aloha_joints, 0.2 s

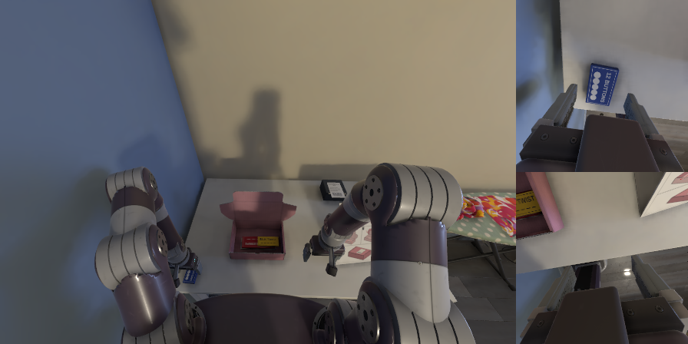R joints 8 0 41 125 -1 14 -7, 290 -220 972, 0 0 -100, -1 -100 0, 94. L joints 26 43 27 121 -1 -12 -28, 285 295 831, 0 0 -100, -5 -100 0, 80. Torso joints 770. Base. Camera 24 2 1650, 73 1 -69, 2 -100 0
[0.446, 0.759, 0.480, 2.115, -0.013, -0.215, -0.484, 0.85, 0.132, 0.003, 0.708, 2.183, -0.010, 0.241, -0.115, 1.00, 0.770, 0.000, 0.000, 0.000]

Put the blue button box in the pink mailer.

[0.449, 0.852, 0.506, 2.039, -0.007, -0.260, -0.477, 0.85, 0.132, 0.003, 0.709, 2.183, -0.011, 0.241, -0.114, 1.00, 0.770, 0.000, 0.000, 0.000]
